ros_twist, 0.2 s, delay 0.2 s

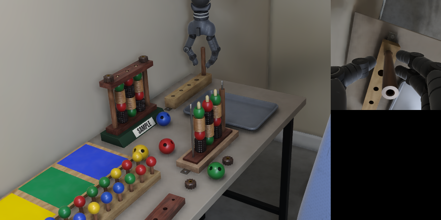R 942 -460 100, 1 1 -100, -93 -38 -1, 34, tips 0 -29 176, 15 27 178, -15 28 178. Base. Camera -247 945 840, 63 -62 -46, -73 -68 -7

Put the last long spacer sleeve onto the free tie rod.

twist: {linear: {x: 0.000, y: 0.000, z: 0.000}, angular: {x: 0.00, y: 0.00, z: 0.00}}
gripper: {position: 0.024}
thumb: {thumb_x: 0.000, thumb_y: 0.024, thumb_z: 0.000}
index: {index_x: 0.000, index_y: -0.024, index_z: 0.000}
middle: {middle_x: 0.000, middle_y: -0.019, middle_z: 0.000}
cmd_vel: {linear: {x: 0.000, y: 0.000}, angular: {z: 0.00}}
